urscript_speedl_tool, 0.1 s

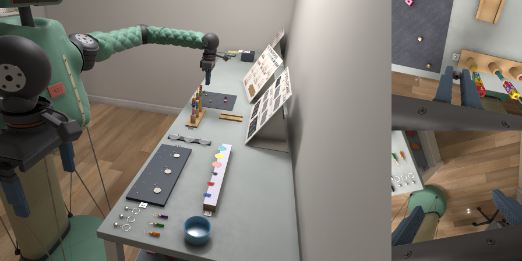R -244 335 387, 0 100 0, -23 0 -97, 110. L 87 502 1442, 0 100 1, -24 1 -97, 13. Base. Camera 1526, 2 48 87, 100 -4 0

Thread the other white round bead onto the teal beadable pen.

speedl(in_tool([0.000, 0.000, 0.000, 0.00, 0.00, 0.00]), a=5) # right
rq_move(0) # right
speedl(in_tool([-0.040, 0.211, -0.105, 0.00, 0.00, 0.00]), a=5) # left
rq_move(235) # left
set_base([0.000, 0.000, 0.00])
